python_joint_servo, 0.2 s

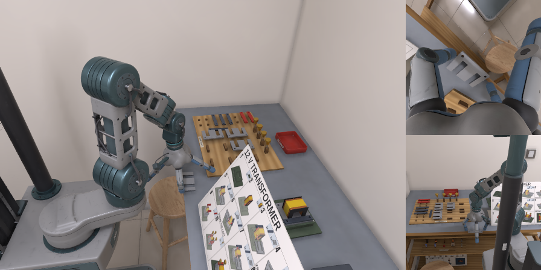R joints -13 -37 -2 146 5 32 -41, 391 206 29, 9 0 -100, 2 100 0, 101, tips 0 -60 157, 124 0 138, 0 60 158, -124 0 138. Torso joints 578. Base. Camera 355 -507 764, 13 79 -60, 99 -15 2
arm.servo_j([-0.232, -0.649, -0.030, 2.556, 0.079, 0.560, -0.715])
arm.gripper.move(0.101)
arm.move_thumb(0.000, -0.060, 0.157)
arm.move_index(0.124, 0.000, 0.138)
arm.move_middle(0.000, 0.060, 0.158)
arm.move_ring(-0.124, 0.000, 0.138)
torso.move(0.578)
base.move(0.000, 0.000, 0.000)

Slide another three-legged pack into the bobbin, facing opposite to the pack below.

arm.servo_j([-0.196, -0.722, -0.026, 2.557, 0.087, 0.551, -0.682])
arm.gripper.move(0.102)
arm.move_thumb(0.000, -0.061, 0.157)
arm.move_middle(0.000, 0.061, 0.158)
arm.move_ring(-0.123, 0.000, 0.139)
